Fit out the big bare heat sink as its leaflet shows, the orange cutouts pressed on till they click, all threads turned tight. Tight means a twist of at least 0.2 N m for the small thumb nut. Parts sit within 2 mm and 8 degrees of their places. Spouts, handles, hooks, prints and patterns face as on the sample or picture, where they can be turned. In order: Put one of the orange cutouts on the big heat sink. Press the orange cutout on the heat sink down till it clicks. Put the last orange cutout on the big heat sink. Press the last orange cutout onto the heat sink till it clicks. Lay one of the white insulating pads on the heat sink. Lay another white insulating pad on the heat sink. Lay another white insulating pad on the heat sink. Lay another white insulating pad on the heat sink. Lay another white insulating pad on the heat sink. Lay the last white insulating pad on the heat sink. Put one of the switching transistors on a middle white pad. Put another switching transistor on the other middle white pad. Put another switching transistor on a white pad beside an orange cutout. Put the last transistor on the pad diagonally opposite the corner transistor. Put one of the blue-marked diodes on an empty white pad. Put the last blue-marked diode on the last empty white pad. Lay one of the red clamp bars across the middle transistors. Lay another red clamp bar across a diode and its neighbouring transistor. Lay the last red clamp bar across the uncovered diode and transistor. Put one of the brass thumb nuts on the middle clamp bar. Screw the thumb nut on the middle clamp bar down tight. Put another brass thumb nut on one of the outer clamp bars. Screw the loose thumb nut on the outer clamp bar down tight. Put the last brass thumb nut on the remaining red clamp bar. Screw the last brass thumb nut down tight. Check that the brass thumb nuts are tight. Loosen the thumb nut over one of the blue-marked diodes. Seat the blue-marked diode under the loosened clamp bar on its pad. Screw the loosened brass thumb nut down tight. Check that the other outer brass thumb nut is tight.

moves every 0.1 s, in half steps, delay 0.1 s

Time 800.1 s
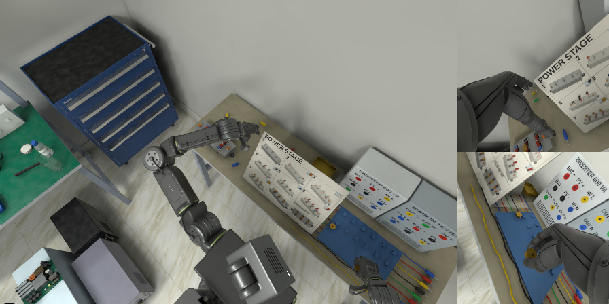C561 R607777267500600500525500597017t512526605i518554605m503556606r489549602l477551592e594727170 L508724386500600500430500429081t513510603i518411604m503410605r489410602l476412586e422707359

B498542493
B497547492
B497551491
B497556491
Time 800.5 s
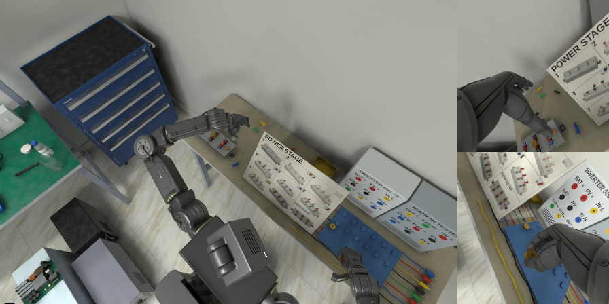C561 R594777276500600500527500596017t512526605i518554605m503556606r489549602l477551592e580727179 L498724397500600500429499430081t513510603i518411604m503410605r489410602l476412586e412707371

B497560490
B497564490
B497567489
B497570489
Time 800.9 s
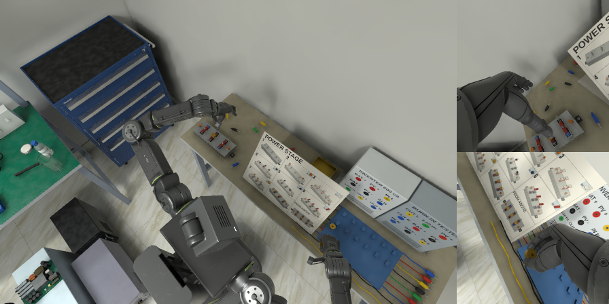C561 R576777290500600500530500595017t512526605i518554605m503556606r489549602l477551592e560727192 L483724414500600500427500432081t513510603i518411604m503410605r489410602l476412586e397707389

B496572488
B496574488
Rt502517494m501489495 B496576487
B496578487
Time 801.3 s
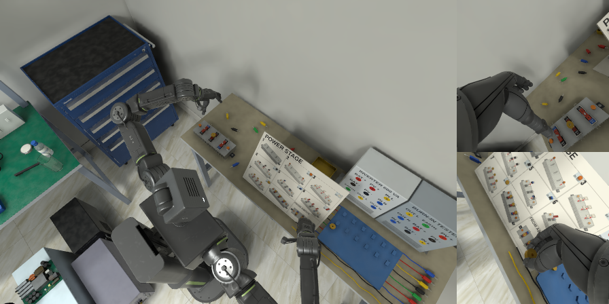C561 R558777305500600500533500595017t512526605i518554605m503556606r489549602l477551592e537727209 L469724431500600500425500434081t513510603i518411604m503410605r489410602l476412586e380707412

B496578487
B496578487
B497577487
B496577487
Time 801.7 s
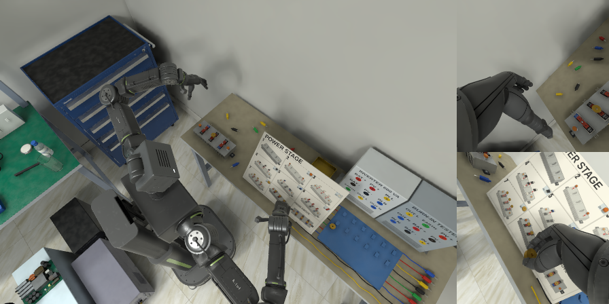C561 R534777326500600500536500593017t513525605i518554605m504555605r489549602l477551592e512727229 L450724456500600500422500438081t513510603i518411604m503410605r489410602l476412586e363707437

B496576488
B496574488
B497572488
B497569489
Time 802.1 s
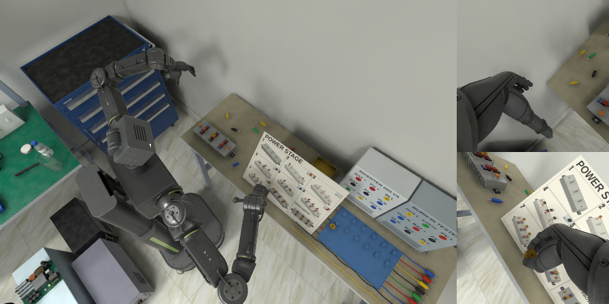C561 R513777345500600500540500592017t513525605i518554605m504555605r489549602l477551592e488727249 L434724478500600499420500440081t513510603i518411604m503410605r489410602l476412586e346707462

B497566489
B497563490
B497559490
B497555491
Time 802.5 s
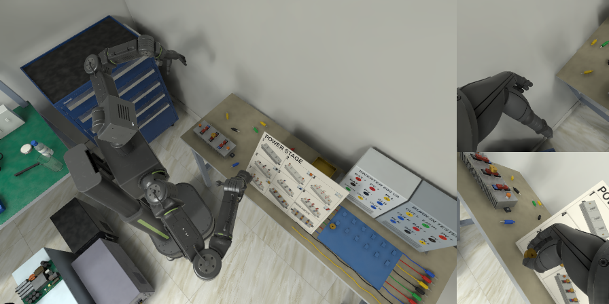C561 R499777360500600500542500591017t513525605i518554605m504555605r489549602l477551592e468727267 L423724495500600499418500443081t513510603i518411604m503410605r489410602l476412586e333707485

B497550492
B497546493
B497541493
B498536494
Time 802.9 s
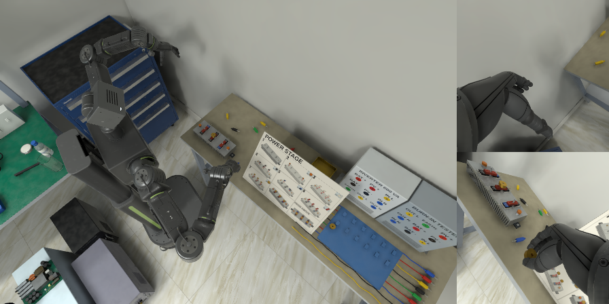C561 R484777375500600500544500590017t513525605i518554605m504555605r489549602l477551592e452727282 L412724512500600499417500445081t513510603i518411604m503410605r489410602l476412586e323707503

B498530495
B499524496
B499518497
Rt500518494 B500513498
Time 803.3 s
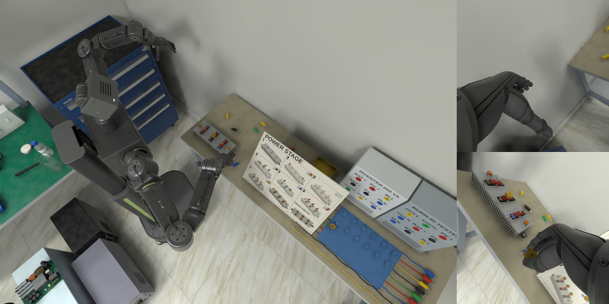C561 R477777383500600500546500589017t513525605i518554605m504555605r489549602l477551592e443727291 L407724520500600499416500446081t513510603i518411604m503410605r489410602l476412586e317707514

hold
hold
hold
hold
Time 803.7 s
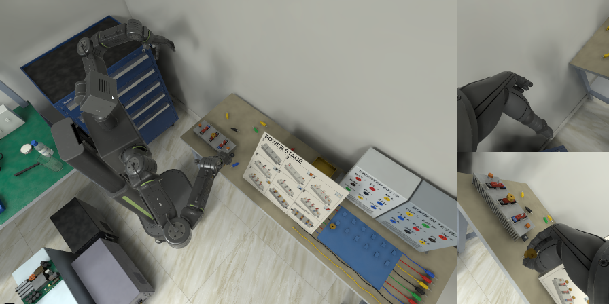C561 R475777385500600500546500589017t513525605i518554605m504555605r489549602l477551592e441727293 L406724523500600499416500446081t513510603i518411604m503410605r489410602l476412586e315707517

hold
hold
R490498518500480500500
R483500535500460500500
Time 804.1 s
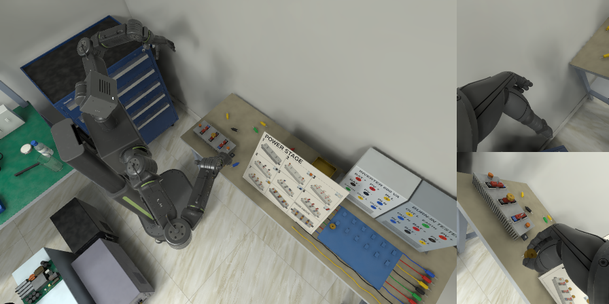C561 R476777384500600500546500589017t513525605i518554605m504555605r489549602l477551592e441727293 L406724523500600500416500446081t513510603i518411604m503410605r489410602l476412586e315707516

R477500552500440500500
R475500562500430500500
R472500567500424500500
R469498569502422500500
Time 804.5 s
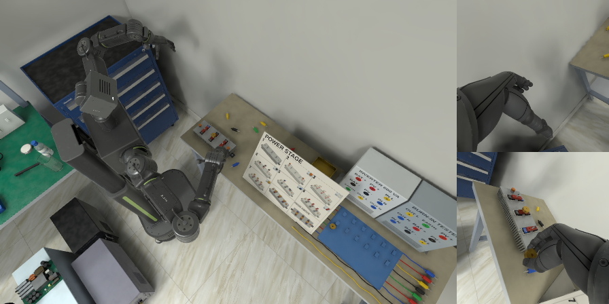C561 R473777392500600499519501598017t513525605i518554605m504555605r489549602l477551592e448724298 L406724522500600500416500446081t513510603i518411604m503410605r489410602l476412586e315707516

R469500569502422500500
R470500567502422500500e568476586
R470500567502422500500e565476591
R469500569500422500500
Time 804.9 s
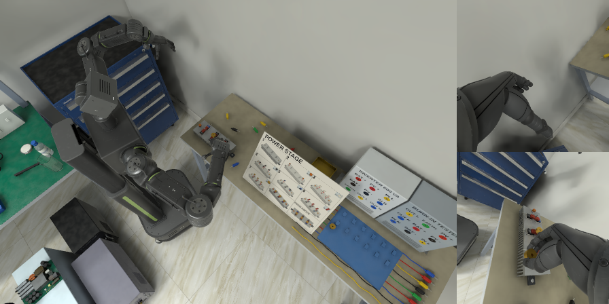C561 R467777405500600499468500595017t513525605i518554605m504555605r489549602l477551592e460720311 L406724523500600500416500446081t513510603i518411604m503410605r489410602l476412586e315707516

R469498569500422498500
R469498569502422499500
R470498567502422500500
R470500567502422500500e535504619
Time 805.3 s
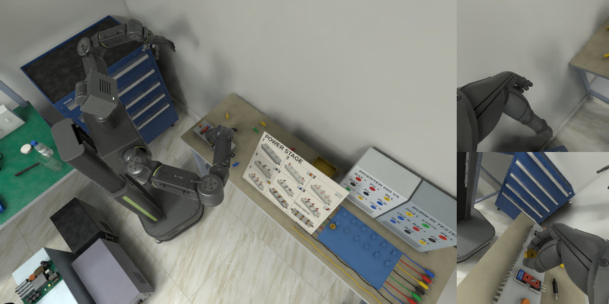C561 R463777415500600499433501574017t513525605i518554605m504555605r489549602l477551592e470718329 L406724523500600500416500446081t513510603i518411604m503410605r489410602l476412586e315707516

R470500567502424500500e528502626
R469500569502424500500
R469500569500424500500
R468500566500422500500e498488637
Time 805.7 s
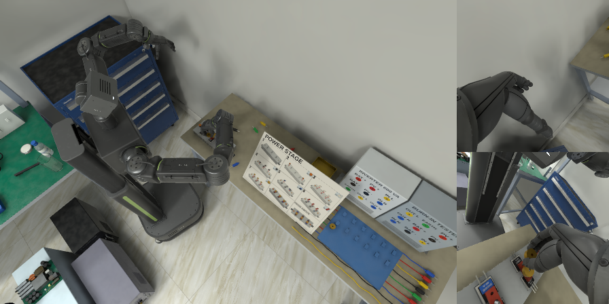C561 R458778429500600500405500532017t513525605i518554605m504555605r489549602l477551592e476718349 L406724523500600500416500446081t513510603i518411604m503410605r489410602l476412586e315707516

R470500567500422498500e486470647
R471504563502424499500e474462642
R475512554502434499500e468466626
R482522539502448499500e465468603
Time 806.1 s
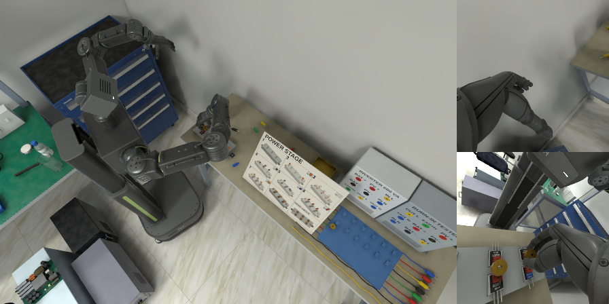C561 R453778440500600500401500486017t513525605i518554605m504555605r489549602l477551592e474715373 L406724523500600500416500446081t513510603i518411604m503410605r489410602l476412586e315707516

R491518520500468498500e473476570
Re485488536
hold
hold
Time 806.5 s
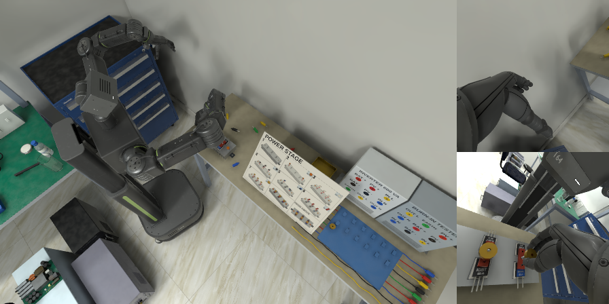C561 R451781445500600500405500468017t513525605i518554605m504555605r489549602l477551592e469711386 L406724523500600499416500446081t513510603i518411604m503410605r489410602l476412586e315707516

hold
hold
hold
hold
hold
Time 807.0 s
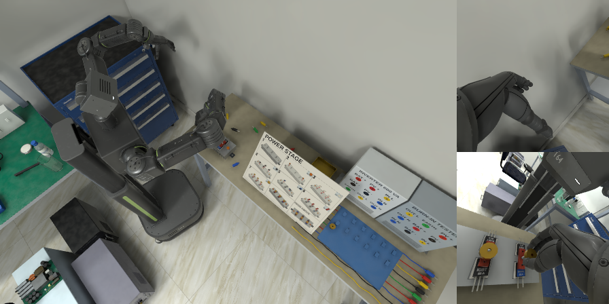C561 R451781444501600500405501468017t513525605i518554605m504555605r489549602l477551592e469710386 L406724523500600499416500446081t513510603i518411604m503410605r489410602l476412586e315707516

R499498494
hold
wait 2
R500502498500498502500
hold
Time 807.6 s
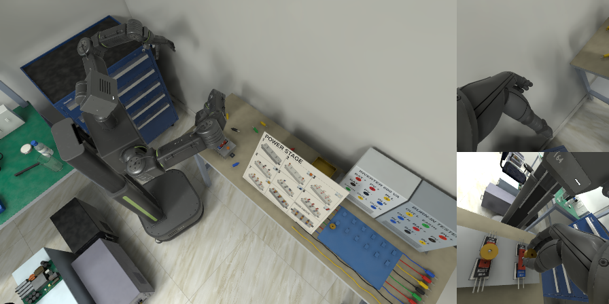C561 R451781444501600500405501468017t513525605i518554605m504555605r489549602l477551592e470710386 L406724523500600499416500446081t513510603i518411604m503410605r489410602l476412586e315707516

R500504498
R500504498
R499506498
R499506498
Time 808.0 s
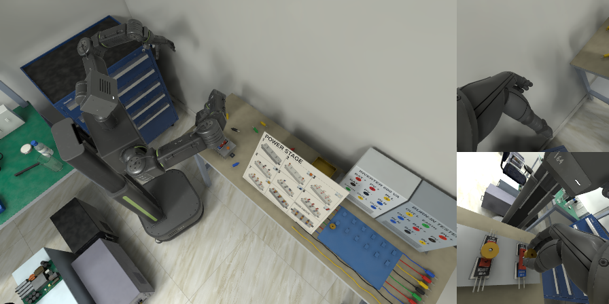C561 R451782444500600499405500467017t513525605i518554605m504555605r489549602l477551592e470711386 L406724523500600499416500446081t513510603i518411604m503410605r489410602l476412586e315707516

hold
hold
R499502498
hold
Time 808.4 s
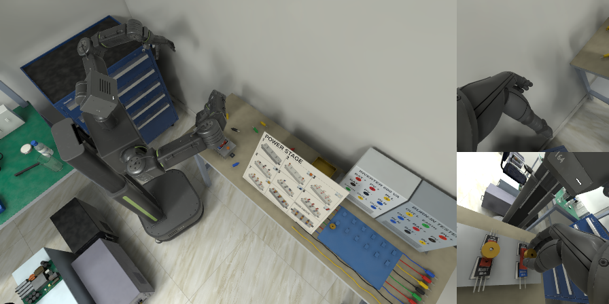C561 R451783444500600499405500467017t513525605i518554605m504555605r489549602l477551592e470712387 L406724523500600500416500446081t513510603i518411604m503410605r489410602l476412586e315707516

hold
R499502498
R499506496
R499510496
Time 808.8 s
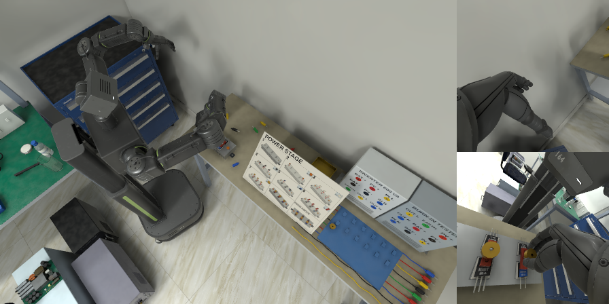C561 R451783444500600499405500467017t513525605i518554605m504555605r489549602l477551592e470712387 L406724523500600499416500446081t513510603i518411604m503410605r489410602l476412586e315707516

R499510498502508500500e500500498
R499506498502544499500e511496472
R497502497500586498500e524506432
R497500497500618500500e532516401
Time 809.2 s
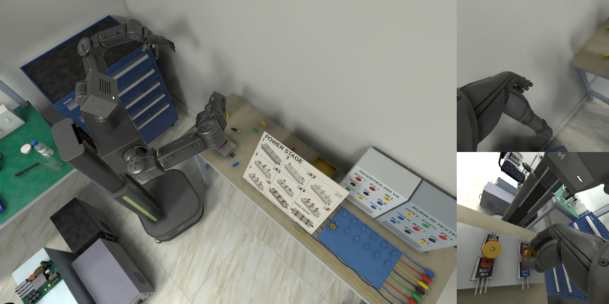C561 R451784444500600500404500473017t513525605i518554605m504555605r489549602l477551592e470712385 L406724523500600499416500446081t513510603i518411604m503410605r489410602l476412586e315707516

R497502497500632500500
R496500499502634500500e517490395
R496500499502636500500
R498502501502636500500
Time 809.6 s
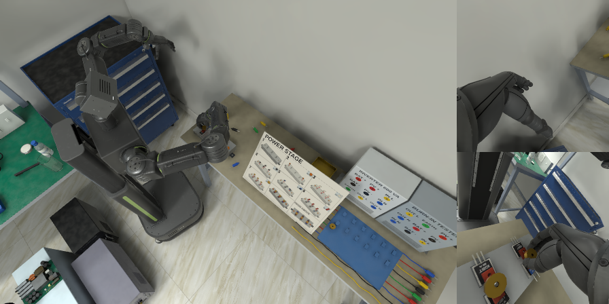C561 R451784444501600499406501534017t513525605i518553605m504555604r489549602l477551592e474712369 L406724523500600499416500446081t513510603i518411604m503410605r489410602l476412586e315707516

R495502503502632500500e453358524
R498500501504606501500e433344566
R498498500503564503500e444390561
R499498498503528505500e469450534
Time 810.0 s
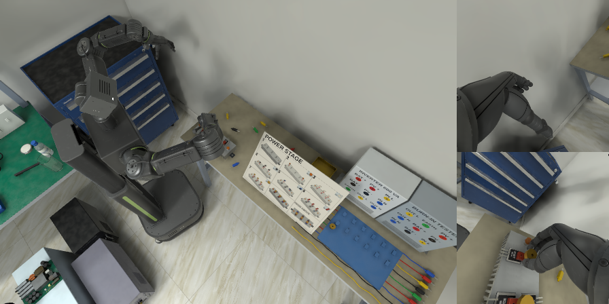C561 R450785444502600499464502593017t513524605i518553605m504554604r489549602l477551592e469693368 L406724522500600500416500446081t513510603i518411604m503410605r489410602l476412586e315707516

hold
R501500496t503520494
hold
hold
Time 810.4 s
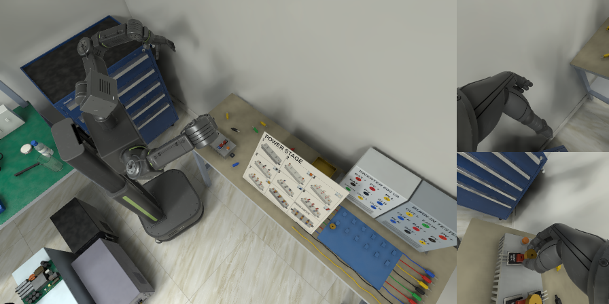C561 R450784444499600500476500597017t512524605i518552605m504554604r489549602l477551592e465686372 L406724523500600499416499446081t513510603i518411604m503410605r489410602l476412586e315707516

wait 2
Rt501512497i499495498m500494498
Rt500502500i500499500m500499500
Rt500499500i500501500m500501500r500501500l500501500
Rt500499500i500501500m500501500r500502500l500502500
Rt500498500i500502500m500502500r500503500l500503500
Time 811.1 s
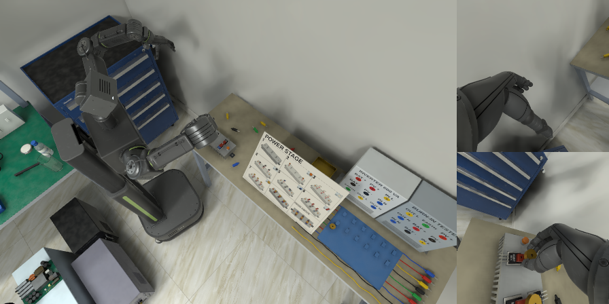C561 R450784444499600500475500597020t513522605i518554605m504556605r489550602l477551592e465686372 L406724523500600499416500446081t513510603i518411604m503410605r489410602l476412586e315707516

Rt500498500i500502500m500502500r500503500l500503500
Rt500492499i500508500m500507500r500510500l500509500
Rt500494499r500511500l500510500
Rm500504500l500509500
Rt500499500
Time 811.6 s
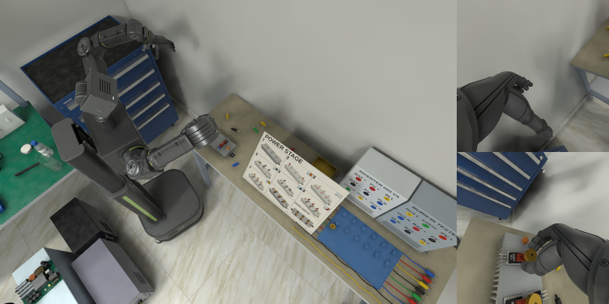C561 R450784444499600500475500597032t513516605i518561605m504562605r489559602l477560592e465686372 L406724523500600499416500446081t513510603i518411604m503410605r489410602l476412586e315707516

hold
Rm499500500
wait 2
R496500501500486498500t500501500e549586440
R500498498499468498500
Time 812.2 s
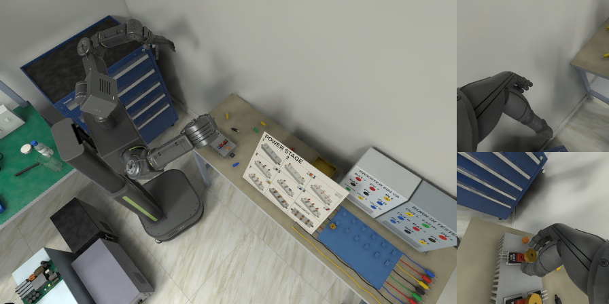C561 R450784444500600500475500597035t513515605i518563605m503563605r489563602l477565592e465686372 L406724523500600499416500446081t513510603i518411604m503410605r489410602l476412586e315707516

R507498496499442498500
R511498490500418500500
R501498494501402502500
R499498498501394502500e510588525
